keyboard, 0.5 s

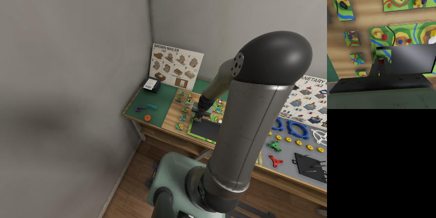R 231 648 357, 0 100 0, 93 0 -37, 14. Base. Camera 724, 0 84 55, 100 0 0

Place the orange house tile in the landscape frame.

> a1 f8 w1 x14
